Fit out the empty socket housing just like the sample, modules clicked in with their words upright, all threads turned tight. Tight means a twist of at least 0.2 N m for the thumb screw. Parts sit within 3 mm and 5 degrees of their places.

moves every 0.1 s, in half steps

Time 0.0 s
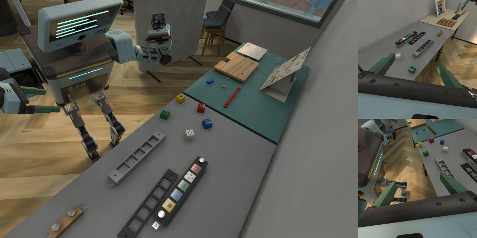C547 R400617368559556559572497431110e313641342 L484618473503541409403524507110e489666554

hold
R500496500 L500496500
R498484501e512496499 L498484501e502486499
R498468501e517488500 L498470501e500472497
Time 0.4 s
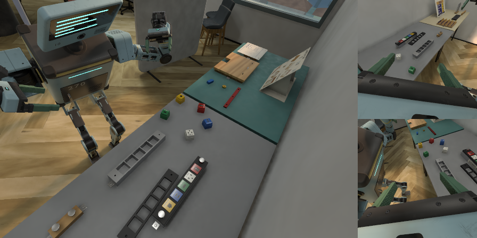C547 R400615368559556559572497430110e314641342 L484615473504541409403524507110e489665554

R498456501499500498500e518474502 L500456500499500498500e499460498
R500450500e518464502 L500448500e501450502
R500446500e518460502 L498446501e502446503
R500450500e514460502 L500450503e500450503
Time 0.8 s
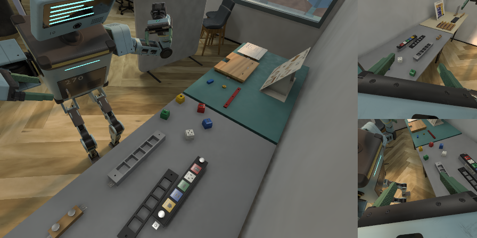C547 R400603368559556558572496431110e318633342 L484604473504540409403524507110e490654554

R500452500e508460504 L501452502e500454503
R498456501e503460505 L500458500e498458501
R498462501e502464506 L499462498e497464500
R500460500e505462507 L500458500e496460501
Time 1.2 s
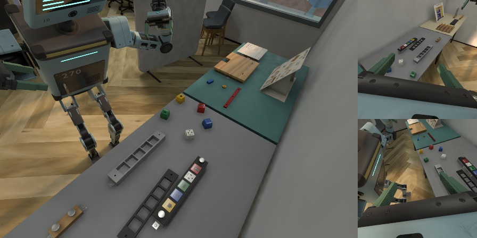C547 R400595368559556558572496431110e319625343 L484596473504540409403524507110e489644554

R502454499e505456507 L500454500e495456503
R502460499e501460509 L500460500e494460502
R502474499e495468511 L502474499e490474497
R503490498501500502500e497484510 L503490498501500502500e492488496
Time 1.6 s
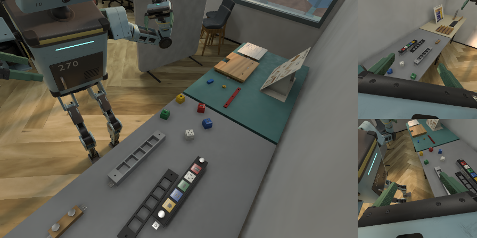C547 R400586368559556558572496431110e320616345 L484587473504540409403524507110e488636554

R502502496e502498503 L502500496
L500502497
R500498500
hold
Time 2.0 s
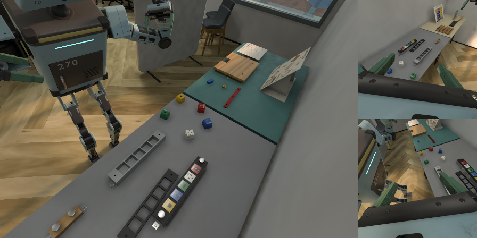C547 R400587368559556559572497431110e320616345 L484587473503541409403523507110e487636554

hold
B503499502
B513495508
B527491516
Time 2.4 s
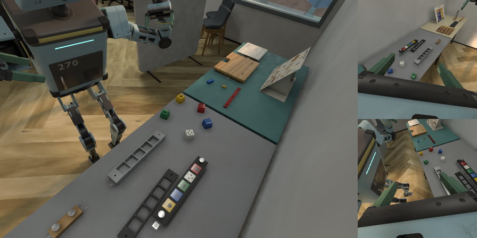C547 R403586366558556559573497432110e322616343 L485587473505540409403524505110e487636553

B540487524
B549483529
B554482533
B555482534
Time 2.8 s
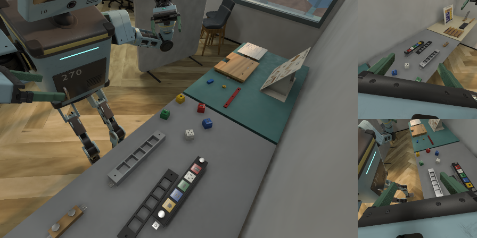C547 R423587348552556565579497439110e343616321 L495587461513541410403524496110e490636544

B552483532
B545485527
B536488522
B523492514
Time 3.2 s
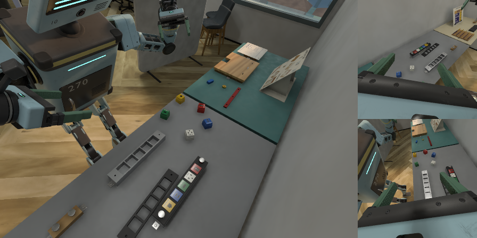C547 R442587335547556569584498445110e366616300 L505587453520541411403523489110e493636535

B508497506
hold
hold
hold
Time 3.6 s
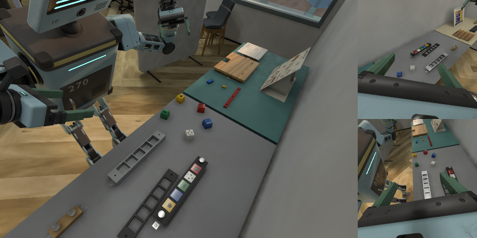C547 R442586336547556569584497445110e368616298 L505587455521540411404524488110e493635534

hold
hold
hold
hold
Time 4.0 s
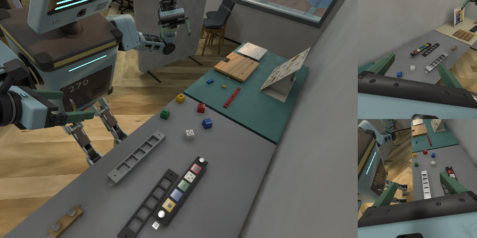C547 R443587335547556569584497445110e368616298 L505587454521541411404524488110e493636534

hold
hold
E498502
E486518
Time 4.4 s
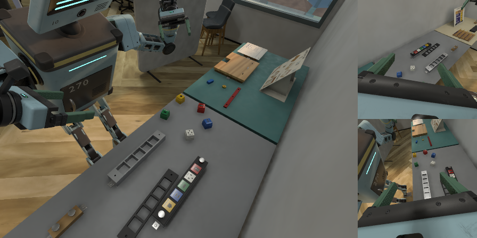C547 R443587335547556569584497445110e368616298 L505587454521541411404524488110e493636534

E466543
E449563
E447565
E463546
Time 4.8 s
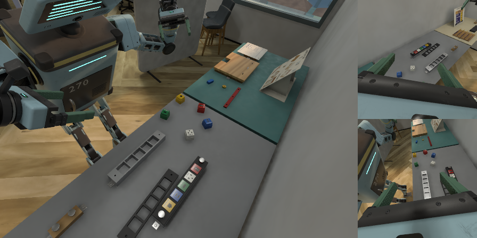C547 R443587335547556569584497445110e368616298 L505587454521541411404524488110e493636534

hold
hold
hold
hold
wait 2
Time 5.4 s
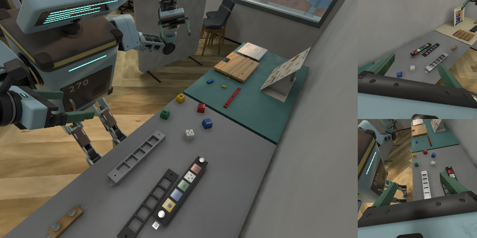C547 R443587335547556569584497445110e368616298 L505587454521541411404524488110e493635534

L499524496501502502460
L497550490505506503460
L496576485509508505460
L495594481511510507464
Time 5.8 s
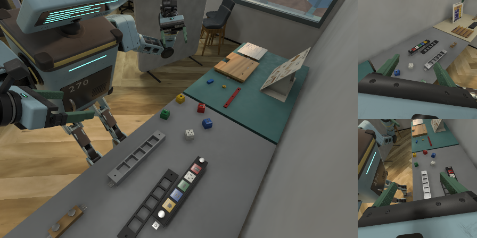C547 R443587335547556569584497445110e368616298 L505594452517543412403522492088e491643532

L494608479513514507500
L493614478516518508500
L491618479517518509500
L491618479520518509500
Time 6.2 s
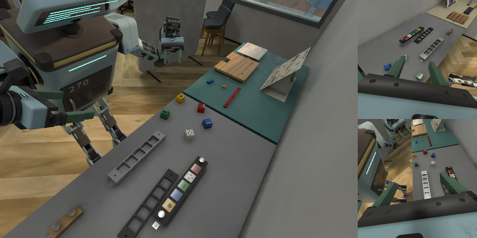C547 R443587335547556569584497445110e368616298 L503622447503554416401516507060e482658528

L492616481522520508500
L492616481522520508500
L492616481521518507500
L492616481519518505500e476520496
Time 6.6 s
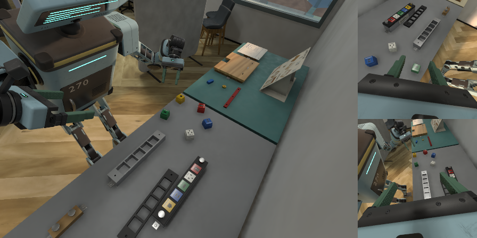C547 R443587335547556569584497445110e368616298 L501644443489565425403508522060e474664528

L492614481518518503500e481518492
L494612479518516503500e485514491
L494600477516512500500e491512489
L494586474511510501500e495514484
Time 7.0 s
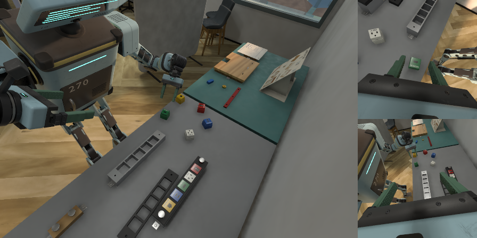C547 R443587335547556569584497445110e368616298 L500672438477575438407501536060e471668526

L496562475506506501500e498516481
L499538476503502500500e498512484
L499520486e498506491
hold
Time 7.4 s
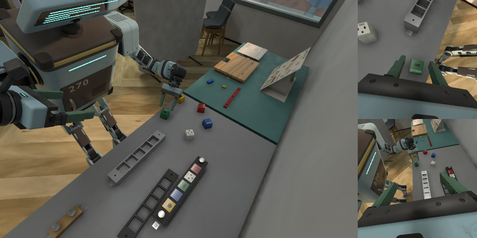C547 R443586335547556569584497445110e368616298 L499682433475576441408500539060e470670522

hold
L500500500
L500502500
L497514502502500499500
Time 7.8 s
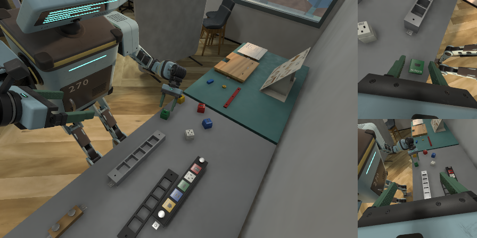C547 R443587335547556569584497445110e368616298 L499682433475577441408500538060e470670522

L494528505
L494532505
L497530502499502498500
L498524501
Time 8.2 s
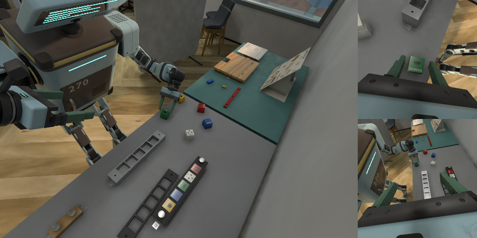C547 R443587335547556569584497445110e368616298 L498689434475577441408500539060e467671524

L500518500500500500500
hold
hold
hold
L500500500500500500460
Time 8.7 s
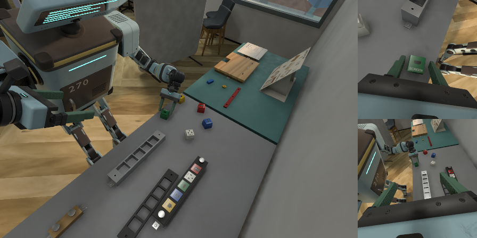C547 R443587335547556569584497445110e368616298 L498690434475577441408500539060e466671524

L500500500500500500460
L500500500500500500460
L500500500500500500460
L500500500500500500490
L500500500500500500490
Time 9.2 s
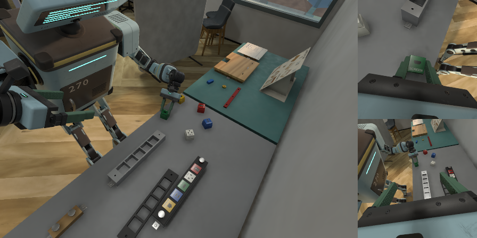C547 R443587335547556569584497445110e368616298 L498690434475577441408500539038e466672524

L500488500500500500490
L500464500500498500500
L499436493500490500500e519498492
L495416478500476500500e523502481
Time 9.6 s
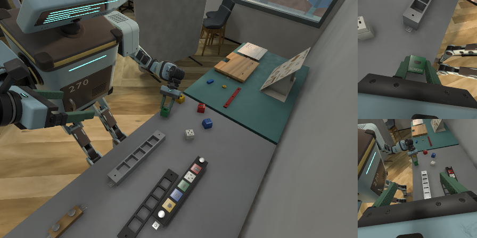C547 R443587335547556569584497445110e368616298 L498683433477577440407500536038e468671523

L487424452500464500500e524510463
L474450419500454500500e517526435
L465478398500448500500e505542407
L463492389500442500500e492548384
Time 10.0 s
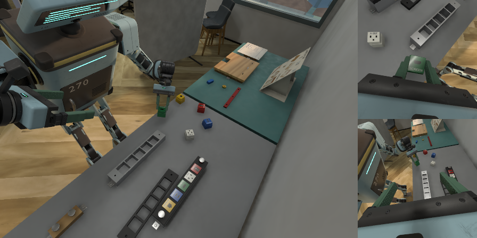C547 R443587335547556569584497445110e368616298 L494672421494577437400500509038e472676510

L464496391500440500500e479546368
L465498395499440498500e470538363
L467498407499446498500e500512388
L471494426497458500500e575466437
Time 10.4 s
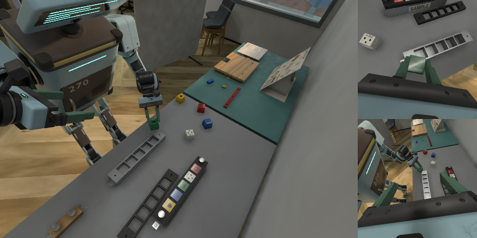C547 R443587335547556569584497445110e368616298 L485671395525577441407501462038e469683482

L479496445498468501500e624428463
L484502454500472503500e619416454
L482504448501470502500e590416426
L471502426500462500500e556420384
